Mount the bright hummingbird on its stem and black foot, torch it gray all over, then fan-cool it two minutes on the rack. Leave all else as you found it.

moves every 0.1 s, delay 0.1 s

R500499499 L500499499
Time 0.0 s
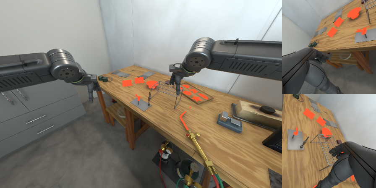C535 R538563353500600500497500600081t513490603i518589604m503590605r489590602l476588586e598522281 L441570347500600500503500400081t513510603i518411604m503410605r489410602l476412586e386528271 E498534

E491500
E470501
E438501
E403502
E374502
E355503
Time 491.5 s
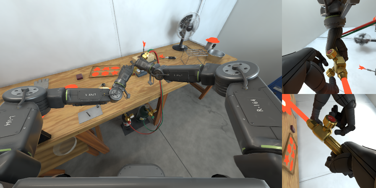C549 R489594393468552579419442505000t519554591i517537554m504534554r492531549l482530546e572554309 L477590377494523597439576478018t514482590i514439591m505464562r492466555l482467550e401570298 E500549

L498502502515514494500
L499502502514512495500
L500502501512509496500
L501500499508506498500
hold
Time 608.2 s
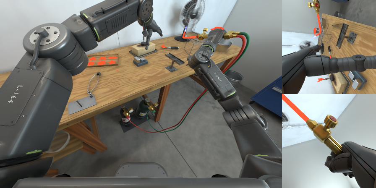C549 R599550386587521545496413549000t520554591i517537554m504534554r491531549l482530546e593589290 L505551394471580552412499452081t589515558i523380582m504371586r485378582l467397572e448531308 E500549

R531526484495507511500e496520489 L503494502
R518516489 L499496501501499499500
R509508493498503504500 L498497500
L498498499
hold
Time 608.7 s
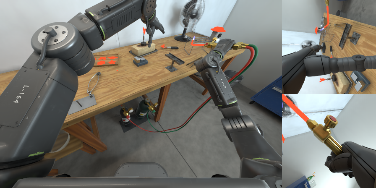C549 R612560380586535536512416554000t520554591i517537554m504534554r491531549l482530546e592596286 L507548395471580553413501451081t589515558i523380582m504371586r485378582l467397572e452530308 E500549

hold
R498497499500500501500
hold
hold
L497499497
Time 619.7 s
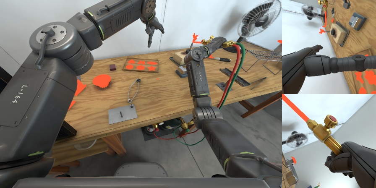C549 R607560384592537515525416549000t520554591i517537554m504534554r491531549l482530546e567598298 L507548395471580553413501450081t589515558i523380582m504371586r485378582l467397572e451530308 E500549

hold
R497497498
R496497498
hold
hold
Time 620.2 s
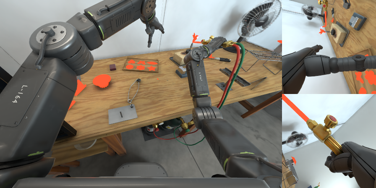C549 R607560384592537515525416549000t520554591i517537554m504534554r491531549l482530546e567598298 L507548395471580553413501450081t589515558i523380582m504371586r485378582l467397572e451530308 E500549

hold
hold
R497498499
R497498500
R497498501
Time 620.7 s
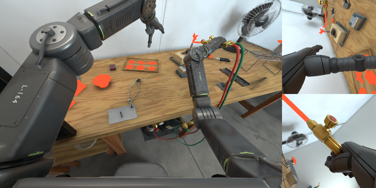C549 R606560384592537515525416549000t520554591i517537554m504534554r491531549l482530546e566598298 L507548395471580553413501450081t589515558i523380582m504371586r485378582l467397572e451530308 E500549

R497498502
R498498502
R497498502
R497498502
R497498502
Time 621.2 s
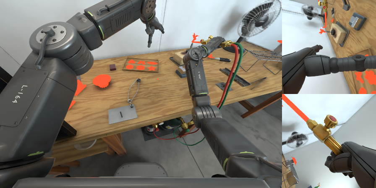C549 R606560385592537515525416549000t520554591i517537554m504534554r491531549l482530546e566597299 L507548395471580553413501450081t589515558i523380582m504371586r485378582l467397572e451530308 E500549

R497498502
R498499502
R498499502
R497498502
R497498502
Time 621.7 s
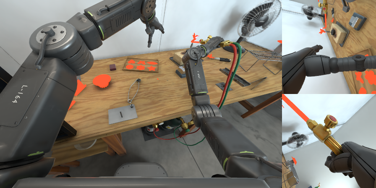C549 R606561387592537515525416549000t520554591i517537554m504534554r491531549l482530546e565596300 L507548395471580553413501450081t589515558i523380582m504371586r485378582l467397572e451530308 E500549

R497498502
R497498502
R497498502
R497498502
R497499502
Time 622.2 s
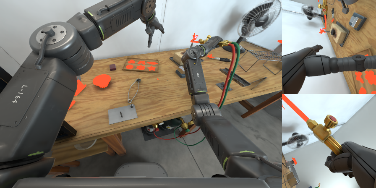C549 R605561388592537515525416549000t520554591i517537554m504534554r491531549l482530546e565595300 L507548395471580553413501450081t589515558i523380582m504371586r485378582l467397572e451530308 E500549

R497499502
R497499502
R498499501
R498499501
R498500501
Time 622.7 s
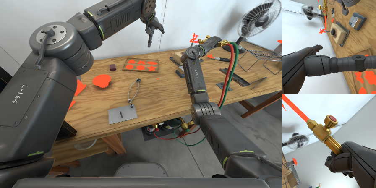C549 R605561390592537515525416549000t520554591i517537554m504534554r491531549l482530546e564594301 L507548395471580553413501450081t589515558i523380582m504371586r485378582l467397572e451530308 E500549

R498500501
R497500501
R498500500
R498501500
R498501500
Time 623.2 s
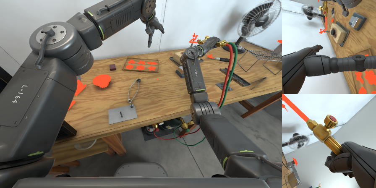C549 R604562391592537515525416549000t520554591i517537554m504534554r491531549l482530546e564593301 L507548395471580553413501450081t589515558i523380582m504371586r485378582l467397572e451530308 E500549

R498501500
R498501500
hold
R498499499
hold
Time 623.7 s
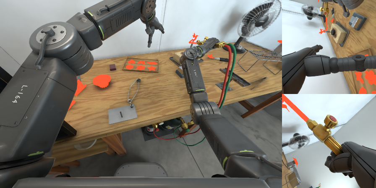C549 R604563391592537515525416549000t520554591i517537554m504534554r491531549l482530546e564593302 L507548395471580553413501450081t589515558i523380582m504371586r485378582l467397572e451530308 E500549

hold
hold
R498498499
R498499500
hold
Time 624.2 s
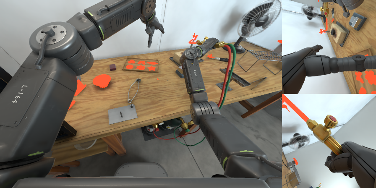C549 R604564391592537515525416549000t520554591i517537554m504534554r491531549l482530546e563593302 L507548395471580553413501450081t589515558i523380582m504371586r485378582l467397572e451530308 E500549

R498498501
hold
R498497501
R498496501
R497496501
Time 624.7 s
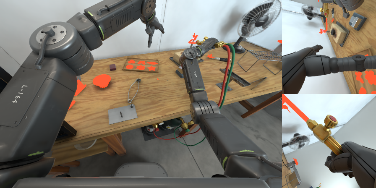C549 R604564392592537515525416549000t520554591i517537554m504534554r491531549l482530546e563592302 L507548395471580553413501450081t589515558i523380582m504371586r485378582l467397572e451530308 E500549

R497495501
R497495501
R498495501
R498495501
R498495501
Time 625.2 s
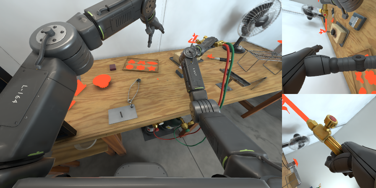C549 R603563393592537515525416549000t520554591i517537554m504534554r491531549l482530546e563591303 L507548395471580553413501450081t589515558i523380582m504371586r485378582l467397572e451530308 E500549

R497495501
R497495501
R497495501
R498495501
R498495501
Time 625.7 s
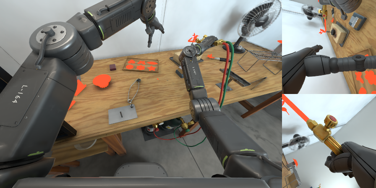C549 R603562394592537515525416549000t520554591i517537554m504534554r491531549l482530546e562590304 L507548395471580553413501450081t589515558i523380582m504371586r485378582l467397572e451530308 E500549

R497495501
R497495501
R497495501
R498495501
R498495501
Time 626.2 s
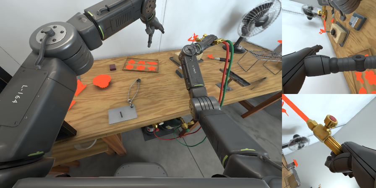C549 R603561395592537515525416549000t520554591i517537554m504534554r491531549l482530546e562588305 L507548395471580553413501450081t589515558i523380582m504371586r485378582l467397572e451530308 E500549

R498495501
R497495501
R497494501
R497494501
hold
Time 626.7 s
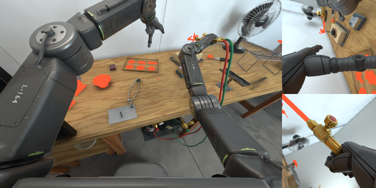C549 R602560397592537515525416549000t520554591i517537554m504534554r491531549l482530546e561586306 L507548395471580553413501450081t589515558i523380582m504371586r485378582l467397572e451530307 E500549

R498495500
R498495500
hold
hold
R498497499
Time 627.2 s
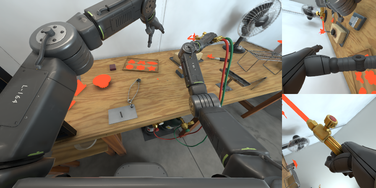C549 R602559397592537515525416549000t520554591i517537554m504534554r491531549l482530546e561585306 L507548395471580553413501450081t589515558i523380582m504371586r485378582l467397572e451530307 E500549

hold
hold
hold
R499499498
R499500497
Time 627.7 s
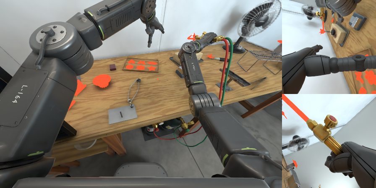C549 R602559397592537515525416549000t520554591i517537554m504534554r491531549l482530546e561585306 L507548395471580553413501450081t589515558i523380582m504371586r485378582l467397572e451530307 E500549

hold
R499501496
R499501496
R499501496
R499501497
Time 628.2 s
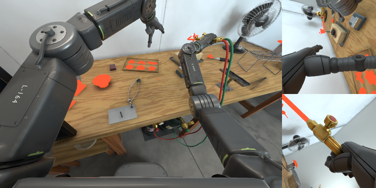C549 R602560397592537515525416549000t520554591i517537554m504534554r491531549l482530546e561586306 L507548395471580553413501450081t589515558i523380582m504371586r485378582l467397572e451530308 E500549

R499501497
R499501497
R499501496
R499501496
R499501496
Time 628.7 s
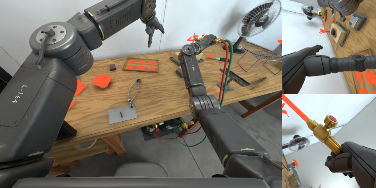C549 R602562396592537515525417549000t520554591i517537554m504534554r491531549l482530546e561587305 L507548395471580553413501450081t589515558i523380582m504371586r485378582l467397572e451530307 E500549

R499501497
R499501497
R499501498
hold
R499500499
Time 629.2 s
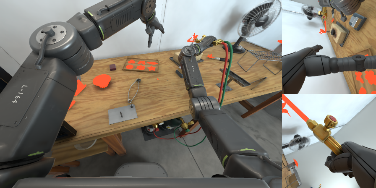C549 R603563396592537515525417549000t520554591i517537554m504534554r491531549l482530546e561588305 L507548395471580553413501450081t589515558i523380582m504371586r485378582l467397572e451530307 E500549

R498500499
R498499500
R497499500
R497498501
R497498501
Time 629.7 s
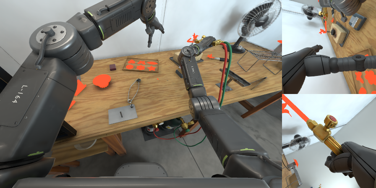C549 R602563396592537515525416549000t520554591i517537554m504534554r491531549l482530546e561588305 L507548395471580553413501450081t589515558i523380582m504371586r485378582l467397572e451530307 E500549

R498498502
R498498502
R498498502
R497498502
R497498502
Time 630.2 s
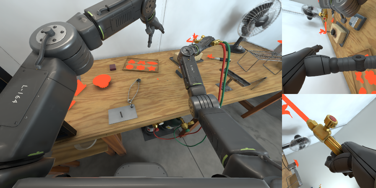C549 R602564398592537515525416549000t520554591i517537554m504534554r491531549l482530546e561586306 L507548395471580553413501450081t589515558i523380582m504371586r485378582l467397572e451530307 E500549

R497498501
hold
hold
hold
hold
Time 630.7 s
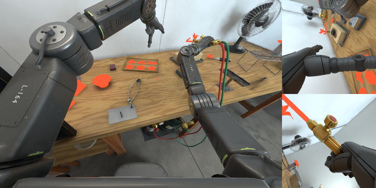C549 R602564399592537515525416549000t520554591i517537554m504534554r491531549l482530546e560585306 L507548395471580553413501450081t589515558i523380582m504371586r485378582l467397572e451530307 E500549

hold
R499498498
R499499497
R499499496
R499499495
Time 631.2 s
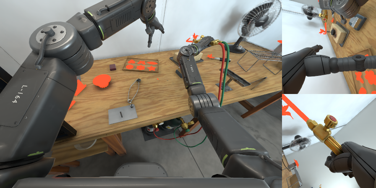C549 R602564399592537515525416549000t520554591i517537554m504534554r491531549l482530546e560586306 L507548395471580553413501450081t589515558i523380582m504371586r485378582l467397572e451530307 E500549

R500499494
hold
R500500495
R500500495
R500500495
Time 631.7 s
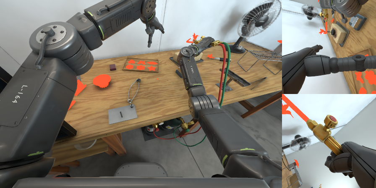C549 R602565397592537515525417549000t520554591i517537554m504534554r491531549l482530546e561587305 L507548395471580553413501450081t589515558i523380582m504371586r485378582l467397572e451530308 E500549

R500499495
R500499495
R499499495
R499500495
R499500495
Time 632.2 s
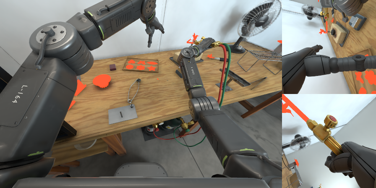C549 R602565396592537515525416549000t520554591i517537554m504534554r491531549l482530546e561589304 L507548395471580553413501450081t589515558i523380582m504371586r485378582l467397572e451530307 E500549

R500500495
R500499495
R500499495
R500500495
hold
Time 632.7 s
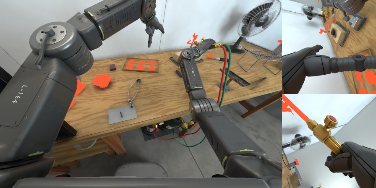C549 R603566395592537515525417549000t520554591i517537554m504534554r491531549l482530546e562590304 L507548395471580553413501450081t589515558i523380582m504371586r485378582l467397572e451530308 E500549

R499501496
hold
R499501497
R499501497
R499501497
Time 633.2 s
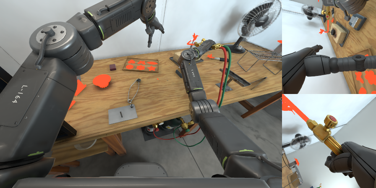C549 R603567394592537515525417549000t520554591i517537554m504534554r491531549l482530546e562592303 L507548395471580553413501450081t589515558i523380582m504371586r485378582l467397572e451530308 E500549

R499501497
R499501498
R499502498
R499502498
R499502497
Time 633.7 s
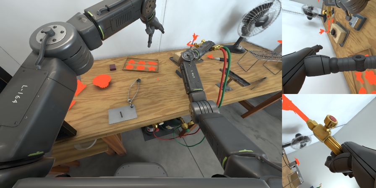C549 R603568394592537515525416549000t520554591i517537554m504534554r491531549l482530546e562592302 L507548395471580553413501450081t589515558i523380582m504371586r485378582l467397572e451530308 E500549

R499501497
R499501497
R499501498
R498501498
R498501498
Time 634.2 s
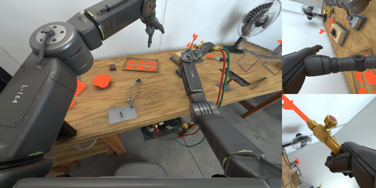C549 R603570394592537515525417549000t520554591i517537554m504534554r491531549l482530546e563593302 L507548395471580553413501450081t589515558i523380582m504371586r485378582l467397572e451530308 E500549

R498502498
R499502498
R499502498
R499501498
R499501498
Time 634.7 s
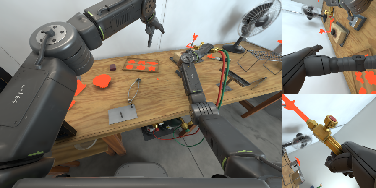C549 R603572394592537515525417549000t520554591i517537554m504534554r491531549l482530546e563594301 L507548395471580553413501450081t589515558i523380582m504371586r485378582l467397572e451530308 E500549

R499501498
R499501498
R499502498
R499502498
R498502498
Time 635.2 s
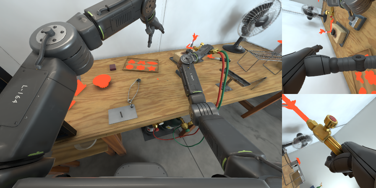C549 R603573393592537515525417549000t520554591i517537554m504534554r491531549l482530546e563594301 L507548395471580553413501450081t589515558i523380582m504371586r485378582l467397572e451530308 E500549

R498501498
R498501498
R499500498
hold
hold
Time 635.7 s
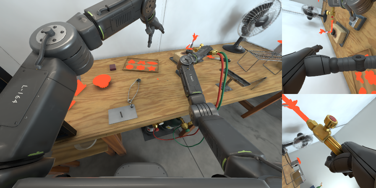C549 R603574393592537515525417549000t520554591i517537554m504534554r491531549l482530546e563595301 L507548395471580553413501450081t589515558i523380582m504371586r485378582l467397572e451530308 E500549

hold
hold
hold
R499496499
R499495499
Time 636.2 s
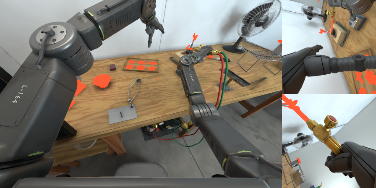C549 R603574393592537515525417549000t520554591i517537554m504534554r491531549l482530546e563595301 L507548395471580553413501450081t589515558i523380582m504371586r485378582l467397572e451530308 E500549

R500494499
hold
R500494498
hold
R500494499
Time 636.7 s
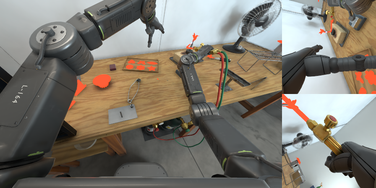C549 R604573393592537515525416549000t520554591i517537554m504534554r491531549l482530546e563595301 L507548395471580553413501450081t589515558i523380582m504371586r485378582l467397572e451530308 E500549

R500494499
hold
R500495499
R500495499
R500494499
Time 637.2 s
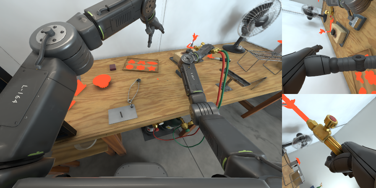C549 R604572394592537515525416549000t520554591i517537554m504534554r491531549l482530546e563594301 L507548395471580553413501450081t589515558i523380582m504371586r485378582l467397572e451530308 E500549

hold
R499494498
R499494498
R500494498
hold
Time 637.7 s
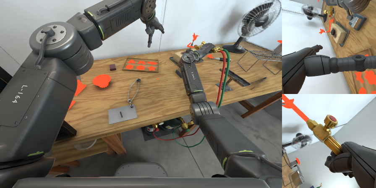C549 R605571394592537515525416549000t520554591i517537554m504534554r491531549l482530546e563593302 L507548395471580553413501450081t589515558i523380582m504371586r485378582l467397572e451530308 E500549

R500495498
R499495498
R499494498
R499494498
R499495497
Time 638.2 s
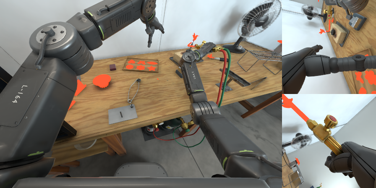C549 R605570394592537515525416549000t520554591i517537554m504534554r491531549l482530546e563593302 L507548395471580553413501450081t589515558i523380582m504371586r485378582l467397572e451530308 E500549

R499495497
R499495496
R499495496
R499495496
R500495496
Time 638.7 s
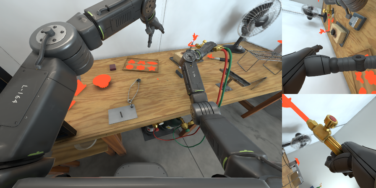C549 R605569393592537515525416549000t520554591i517537554m504534554r491531549l482530546e564594301 L507548395471580553413501450081t589515558i523380582m504371586r485378582l467397572e451530308 E500549

hold
R499495496
R499495496
R499495496
R499495496
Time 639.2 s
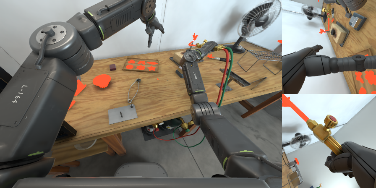C549 R606568392592537515525416549000t520554591i517537554m504534554r491531549l482530546e564594301 L507548395471580553413501450081t589515558i523380582m504371586r485378582l467397572e451530308 E500549

hold
R499495497
R499495497
R499495497
R499495497
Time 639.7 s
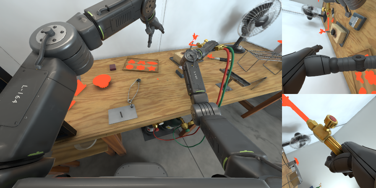C549 R606567392592537515525416549000t520554591i517537554m504534554r491531549l482530546e564594301 L507548395471580553413501450081t589515558i523380582m504371586r485378582l467397572e451530308 E500549

R499495497
R499495497
hold
hold
R499497498
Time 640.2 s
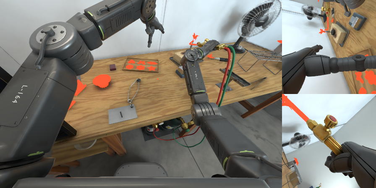C549 R606566391592537515525416549000t520554591i517537554m504534554r491531549l482530546e565594301 L507548395471580553413501450081t589515558i523380582m504371586r485378582l467397572e451530308 E500549

hold
hold
R501496498
R502496498
R502495498
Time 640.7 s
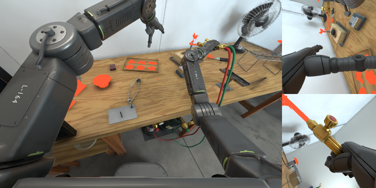C549 R607566391592537515525416549000t520554591i517537554m504534554r491531549l482530546e565594301 L507548395471580553413501450081t589515558i523380582m504371586r485378582l467397572e451530308 E500549

R501495498
R500494498
R499494498
R499494497
R498494497
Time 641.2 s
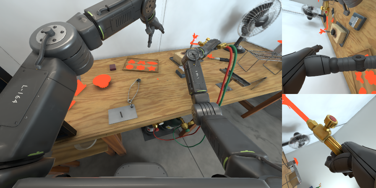C549 R607565391592537515525416549000t520554591i517537554m504534554r491531549l482530546e565594301 L507548395471580553413501450081t589515558i523380582m504371586r485378582l467397572e451530308 E500549

R499494498
R498494498
R499494498
R498494498
R499494498
